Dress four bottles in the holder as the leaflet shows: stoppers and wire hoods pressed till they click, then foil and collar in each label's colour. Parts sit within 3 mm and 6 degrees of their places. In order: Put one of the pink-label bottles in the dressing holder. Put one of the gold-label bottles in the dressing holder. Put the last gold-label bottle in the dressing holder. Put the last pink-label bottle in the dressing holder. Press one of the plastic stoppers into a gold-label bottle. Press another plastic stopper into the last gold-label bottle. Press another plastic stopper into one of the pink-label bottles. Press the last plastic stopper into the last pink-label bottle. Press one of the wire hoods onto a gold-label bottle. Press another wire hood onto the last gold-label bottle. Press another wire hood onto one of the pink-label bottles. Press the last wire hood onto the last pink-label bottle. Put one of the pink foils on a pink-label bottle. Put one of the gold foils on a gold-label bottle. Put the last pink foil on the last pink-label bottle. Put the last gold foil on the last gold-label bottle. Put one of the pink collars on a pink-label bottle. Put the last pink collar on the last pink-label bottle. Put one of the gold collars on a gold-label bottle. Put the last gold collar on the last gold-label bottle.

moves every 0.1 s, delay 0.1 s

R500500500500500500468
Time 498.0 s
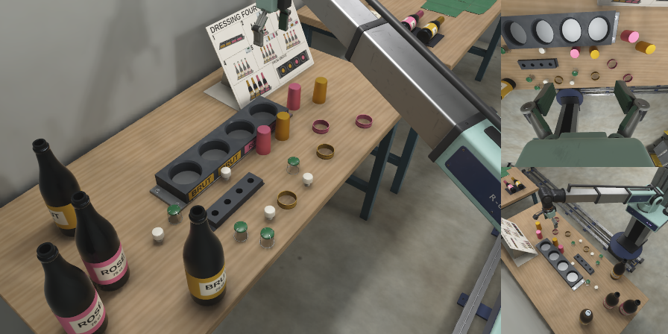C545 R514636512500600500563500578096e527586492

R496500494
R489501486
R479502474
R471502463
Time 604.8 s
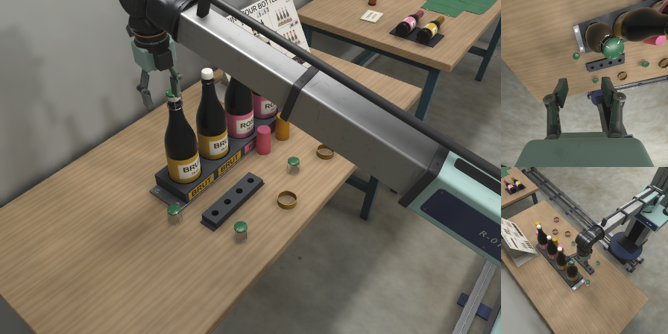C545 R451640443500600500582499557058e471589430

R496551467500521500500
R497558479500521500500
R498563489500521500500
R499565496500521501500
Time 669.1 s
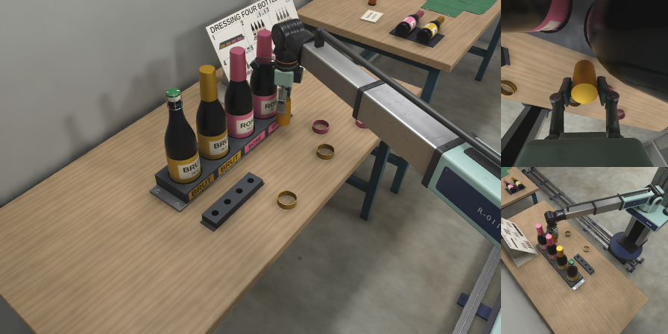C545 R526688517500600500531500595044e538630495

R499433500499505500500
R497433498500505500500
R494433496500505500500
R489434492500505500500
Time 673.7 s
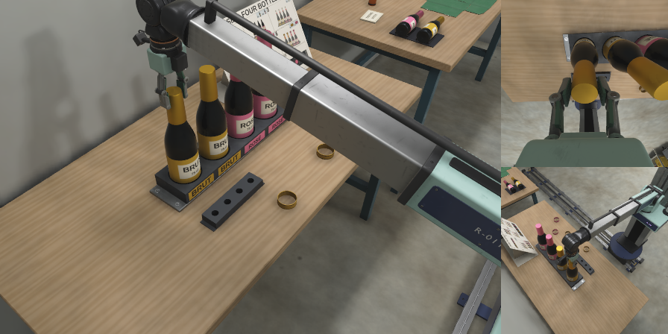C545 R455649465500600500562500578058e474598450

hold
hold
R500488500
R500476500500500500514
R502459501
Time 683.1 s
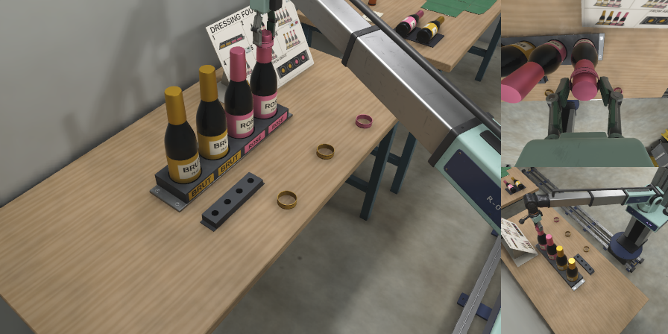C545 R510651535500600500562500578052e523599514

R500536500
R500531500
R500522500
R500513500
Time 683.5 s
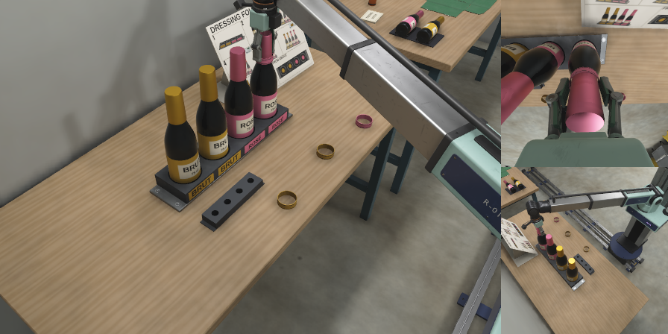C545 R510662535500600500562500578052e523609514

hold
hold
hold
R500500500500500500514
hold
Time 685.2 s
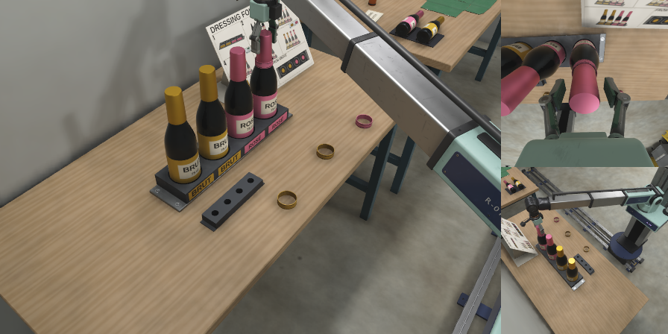C545 R510648535500600500562500578067e523594515

R514461499
R524481499
R536506499
R543525499
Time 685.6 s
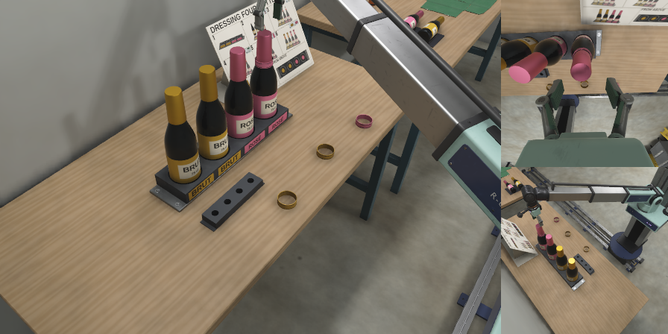C545 R516636535500600499562500578073e529586514

R549538499
R552543499
R553544499
R553544499
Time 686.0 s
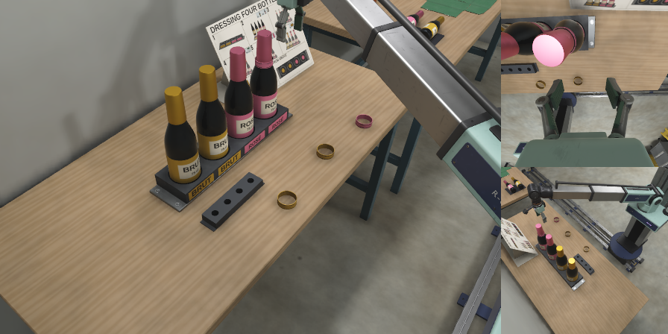C545 R533649535500600499562501578073e546599513

R553544499
R554544498
R554545498
R554544498
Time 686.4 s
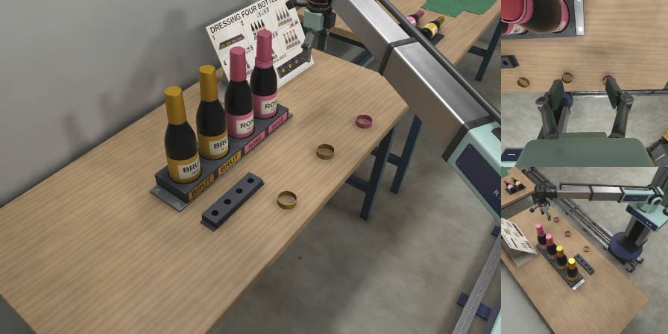C545 R552664534500600499562501578073e563613511

R554544499
R553544499
R553545499
R553545499
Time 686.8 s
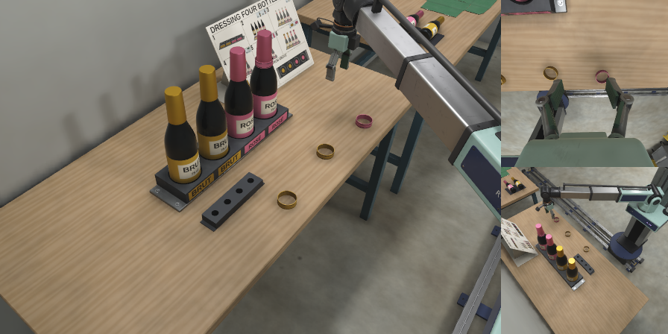C545 R571680534500600499562501578073e580627510

R552546498
R549548499
R539550499
R528551499
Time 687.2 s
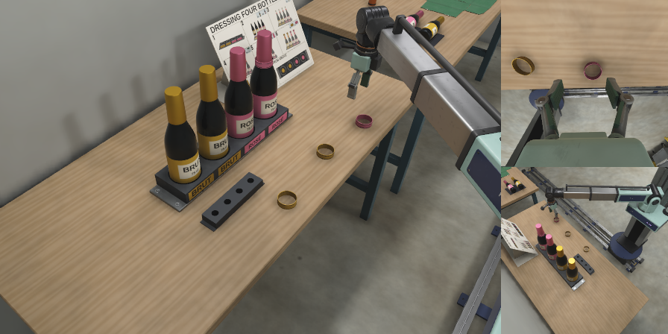C545 R588696533500600499562501578073e595642509

R516544499
R508533500
R503519500
hold
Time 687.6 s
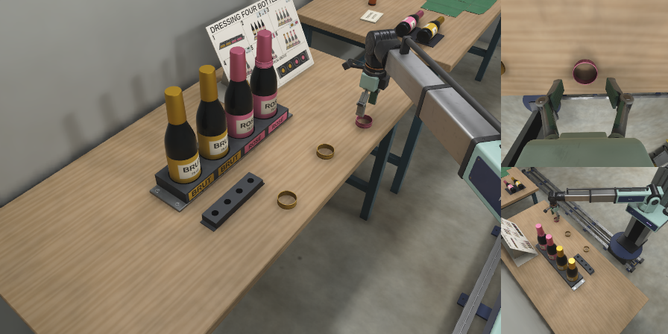C545 R594711533500600499562501578073e599653509

hold
hold
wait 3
R500508500
R500516500
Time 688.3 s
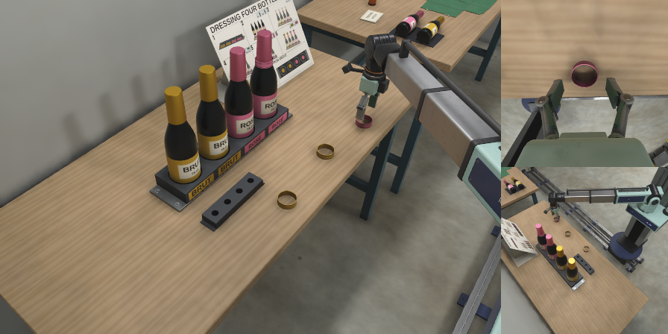C545 R594712533500600499562500578073e599654509

R500521500
R500518500501500500500
R500512500
hold
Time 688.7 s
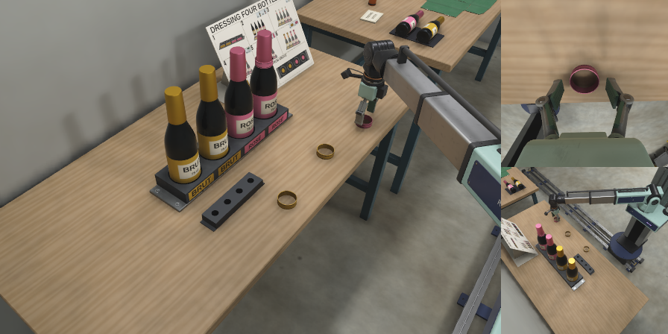C545 R594719533500600500562500578073e599659509

hold
R500500500500500500476
hold
hold
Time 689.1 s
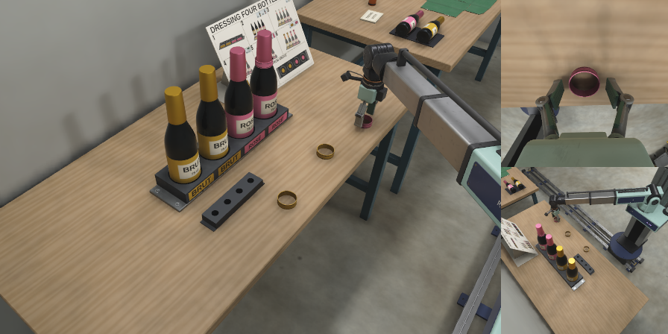C545 R594719533500600500562500578063e599660509

hold
hold
hold
R499488500
R495475499
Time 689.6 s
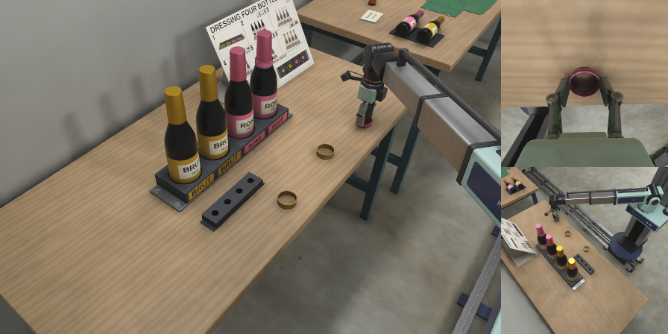C545 R594719533500600500562500578052e599659509

R483462496
R470456493
R457454491
R451454490
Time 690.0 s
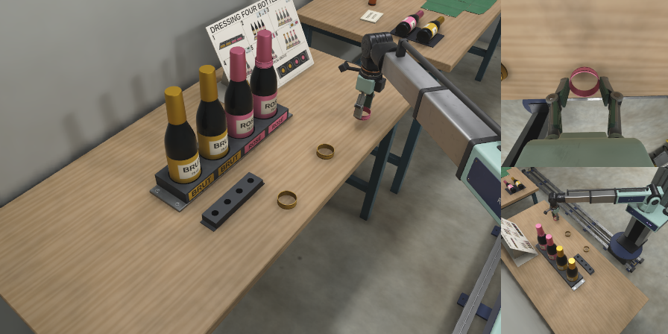C545 R587706532500600500562500578052e591646507

R449455489
R448455489
R448456489
R447455489
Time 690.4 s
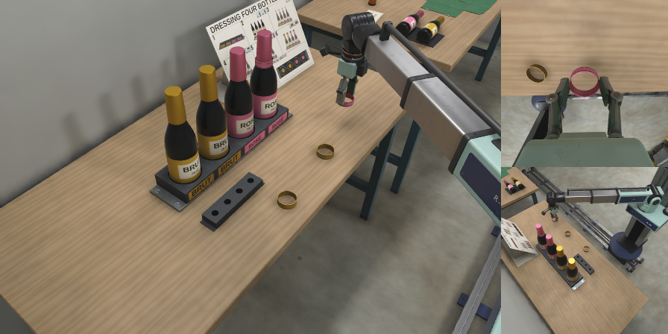C545 R570690528500600500562499578052e575633504

R448455489
R448455489
R448456489
R448456489
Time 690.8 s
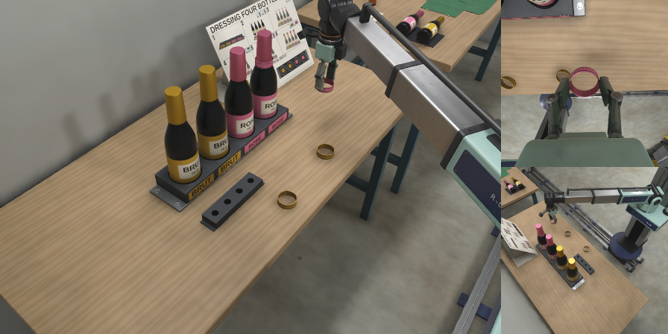C545 R551674524500600500562499578052e559619501

R447456489
R447455489
R448455489
R448455489
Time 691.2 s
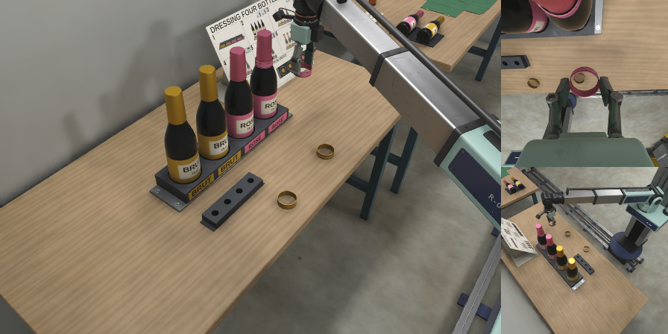C545 R533659520500600500562499578052e542604498

R448456489
R448456489
R448456489
R448456489
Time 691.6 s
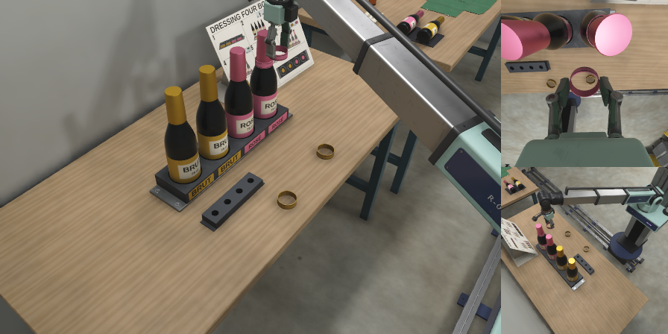C545 R515643517500600500562499578052e525590496

R450460489
R454467490
R462485492
R472503495
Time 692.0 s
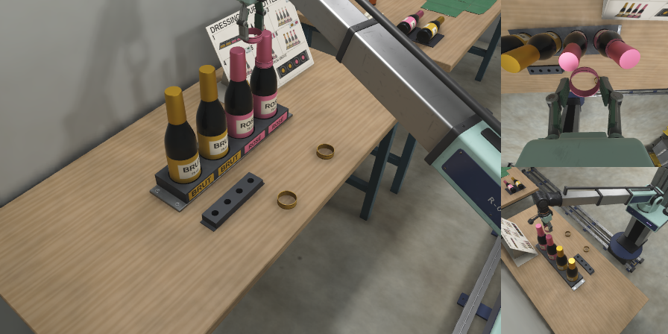C545 R497630513500600500562499578052e510580493

R483517497
R492521498
R498516499500500501500
hold
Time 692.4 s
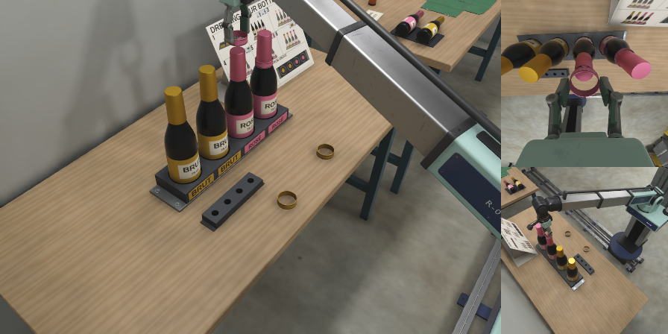C545 R492635512500600500562500578052e506585493

hold
hold
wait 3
R500509500
R500518500
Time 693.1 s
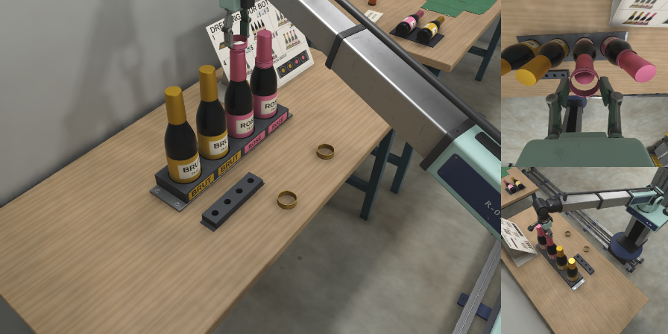C545 R492636512500600500562500578052e507586493

R500529500
R500535500
R500539500
R500539500
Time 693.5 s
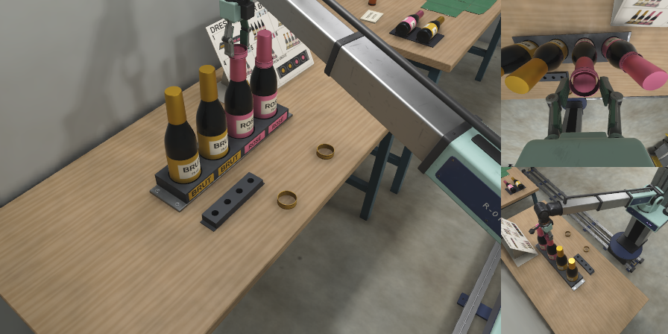C545 R492646512500600500562500578052e507596492

R500539500
R500536500
R500530500
R500522500
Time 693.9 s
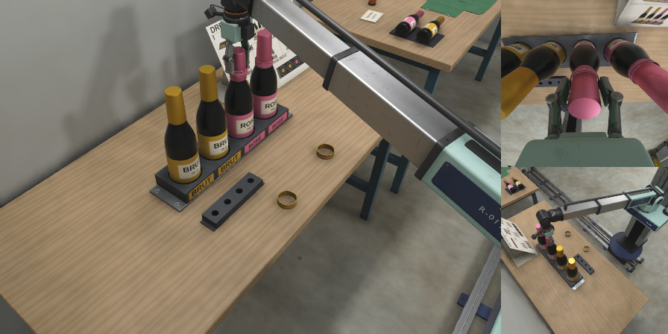C545 R492659512500600500562500578052e507607492

R500513500
hold
hold
hold
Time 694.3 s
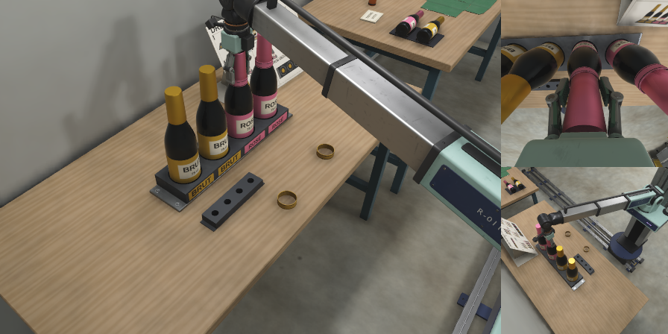C545 R492664512500600500562500578053e507610492

R500500500500501500513
hold
hold
hold
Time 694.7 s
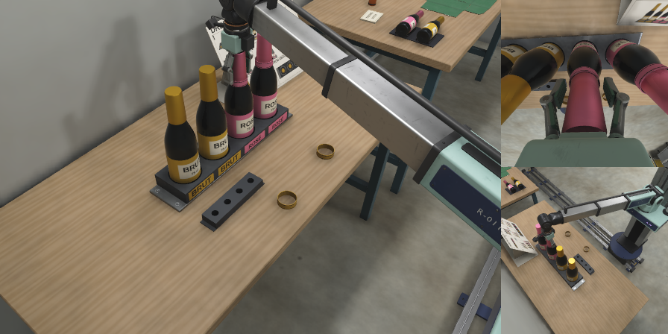C545 R492664512500600500563500578066e507610492

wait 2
R500489500
R500476500
R500459500
R500449500500500500506
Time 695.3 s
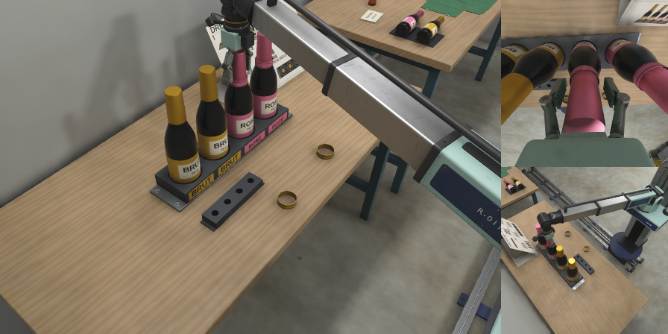C545 R492659512500600500563500578066e507604492

R501443500
R503445499
R510457498
R517474496
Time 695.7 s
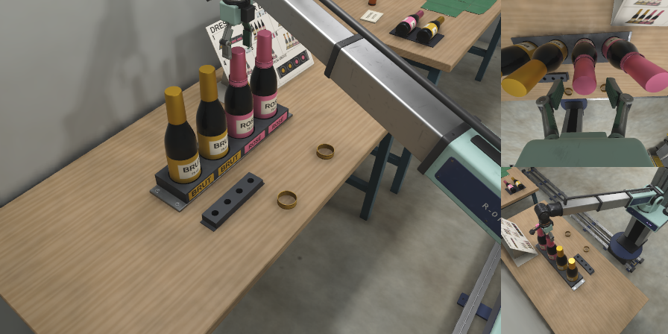C545 R492640512499600500563500578072e508587492

R528498494
R535517492
R542532490
R545539489
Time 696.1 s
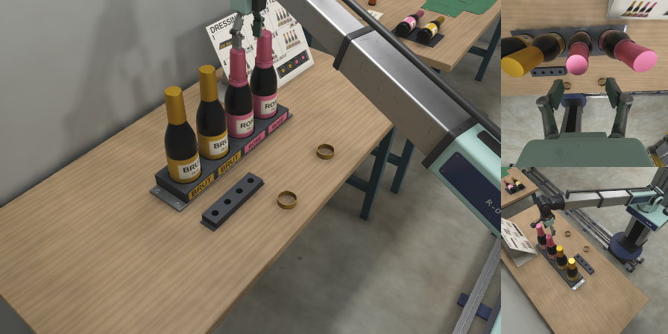C545 R502639509499600500563500578072e518590489

R548542489
R548543489
R548543489
R548544489
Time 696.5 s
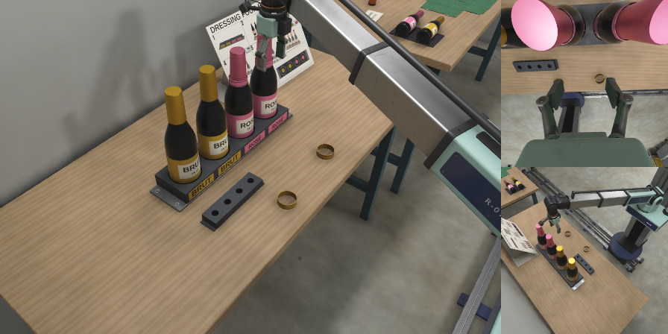C545 R518654506499600500563500578072e534604484

R548544489
R548544489
R547543489
R547544489
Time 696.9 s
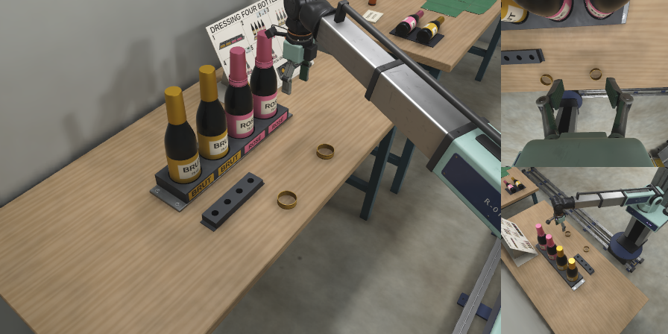C545 R535670502499600500563500578072e550618479

R544547490
R541550491
R534554492500500499500
R527557494
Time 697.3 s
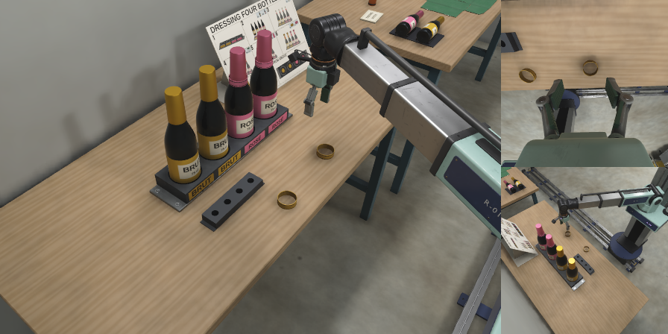C545 R551686498499600500563500578072e563633475

R519558495
R512554497
R507543498
R503530499
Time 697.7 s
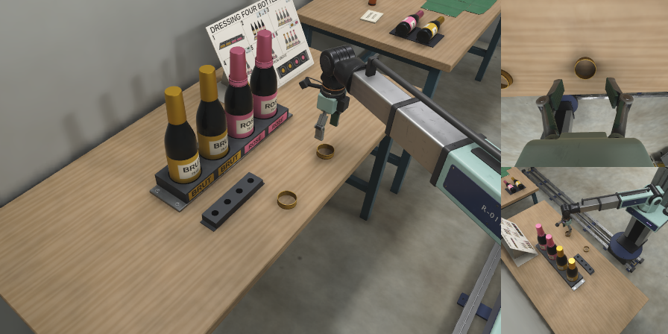C545 R557706497500600500563500578072e567649474

R501517500
hold
hold
hold
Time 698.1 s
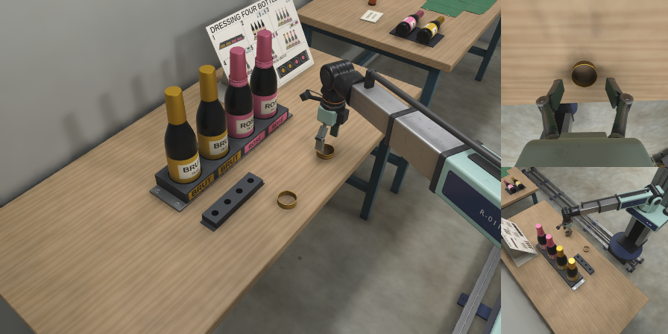C545 R558712497500600500563500578072e568653474

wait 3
R499508500
R499516500
R499521500
R500519500
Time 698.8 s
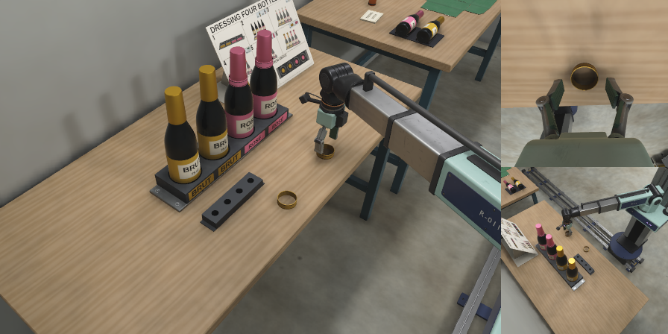C545 R557716497500600500563500578072e567657474

R500512499
hold
hold
R500500500500499500477
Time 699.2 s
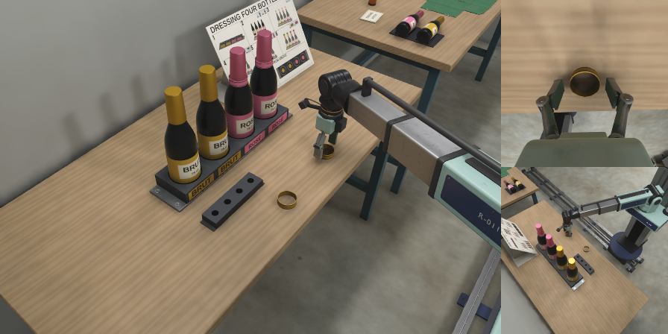C545 R557719496500600500563500578072e567659474

hold
hold
hold
hold
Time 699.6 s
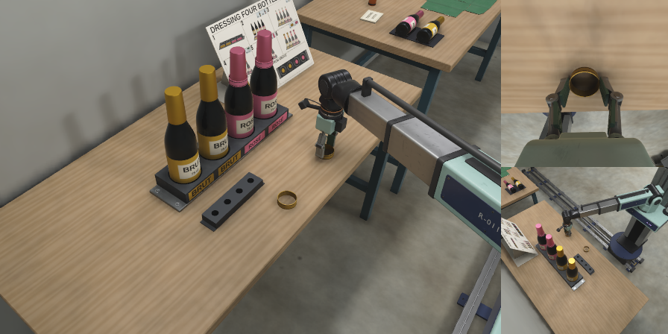C545 R557719496500600500562500578052e567659474

hold
R500500500500500500496
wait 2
R500489500
R499477500
R496460500
R492450499
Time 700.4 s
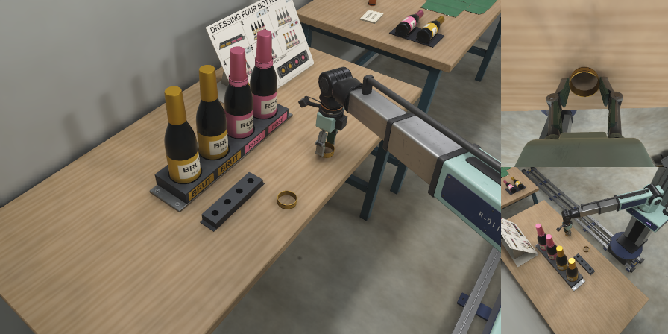C545 R557714496500600500562500578052e567654474

R485443499
R478442498
R470444497
R464447496
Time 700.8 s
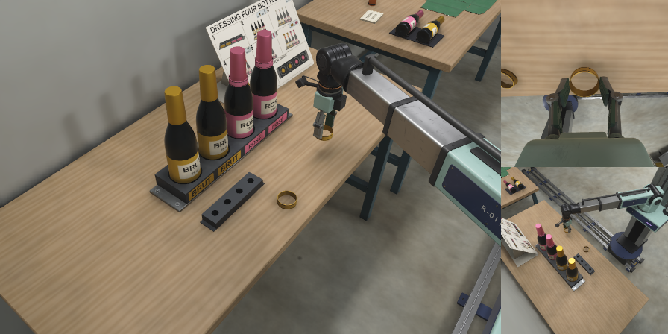C545 R551695496500600500562500578052e561636473

R458451496
R454455496
R451457496
R450458495
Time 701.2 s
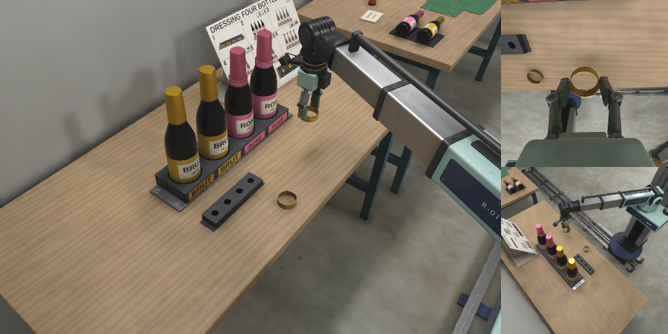C545 R537678495500600500562500578052e547622473

R451458495
R450459495
R450458495
R450458496
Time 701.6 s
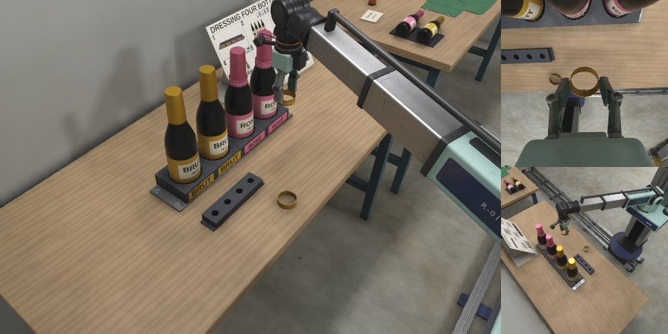C545 R519663493500600500562500578052e531609473

R451458495
R451459496
R451458495
R450458496
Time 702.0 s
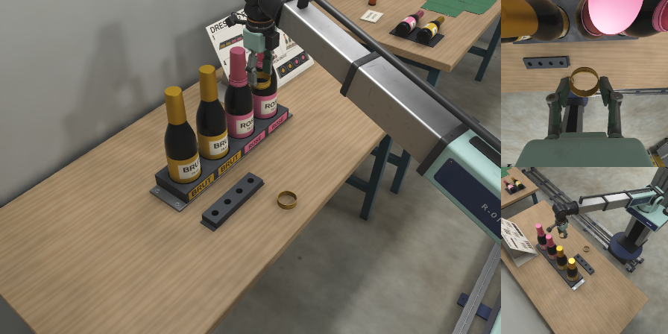C545 R502648491500600500562500578052e515595472

R451458495
R451460495
R454464496
R458473496
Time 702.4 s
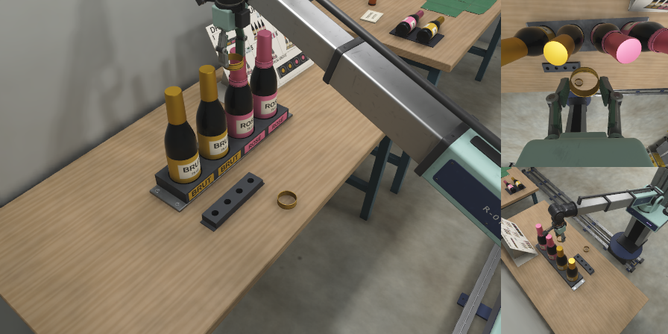C545 R485634490500600500562500578052e499582472

R467491497
R476507497
R486518499
R493520500
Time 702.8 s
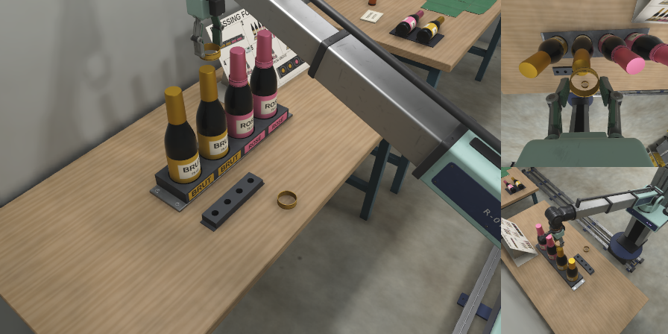C545 R474631489501600500562500578052e490582472

R498515500
hold
hold
R500500500
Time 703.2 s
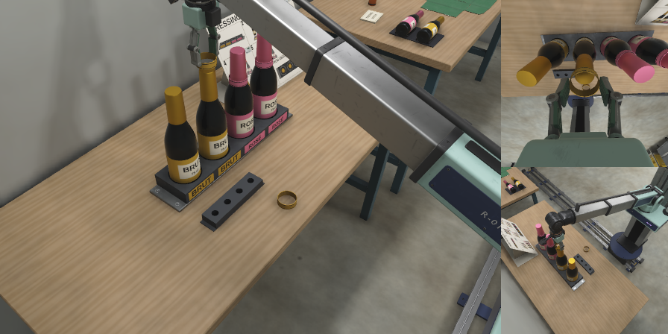C545 R473636489500600500562500578052e490585472

hold
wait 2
R500509500
R501518500
R501529500500501500500
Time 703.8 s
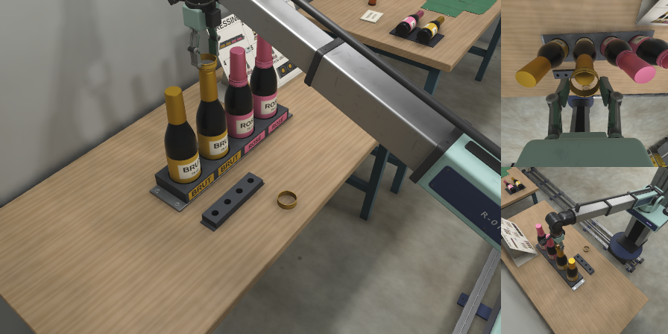C545 R473638489500600500562500578052e490588472

R501535500
R500539500
R500539500
R500538500
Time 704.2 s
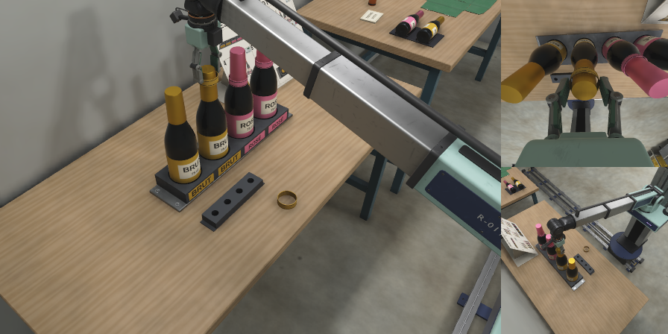C545 R473651489500600500563500578052e490599471

R500536500
R500530500
R500523500
R500513500
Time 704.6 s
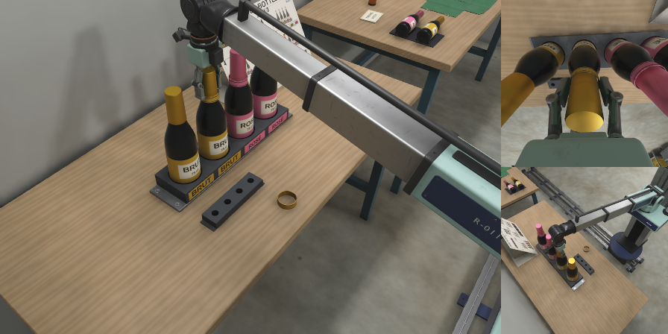C545 R473662489500600500563500578052e490609471

hold
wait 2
R500500500500500500514
hold
hold
